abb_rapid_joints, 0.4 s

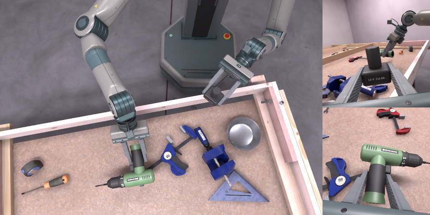R joints 66 43 -59 81 -122 63 22, 842 -327 102, 61 15 -78, 20 -98 -3, 46. L joints 16 11 -32 127 -164 48 6, 608 -48 167, 76 -64 -8, -64 -77 0, 62. Torso joints 627. Camera 909 -225 1050, -28 -2 -96, -3 100 -1
T_ROB_R: MoveAbsJ [65.5,42.7,-58.8,80.5,-122.2,63.3,21.9], vmax, fine, tool0;
T_ROB_R: g_MoveTo 46.4;
T_ROB_L: MoveAbsJ [16.1,10.5,-32.0,127.4,-164.3,48.3,5.9], vmax, fine, tool0;
T_ROB_L: g_MoveTo 61.8;
Set_torso [626.9];

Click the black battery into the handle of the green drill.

T_ROB_R: MoveAbsJ [64.8,43.8,-58.3,82.9,-123.6,61.9,23.3], vmax, fine, tool0;
T_ROB_R: g_MoveTo 36.1;
T_ROB_L: MoveAbsJ [16.0,10.5,-32.0,127.5,-164.4,48.2,5.9], vmax, fine, tool0;
T_ROB_L: g_MoveTo 52.1;
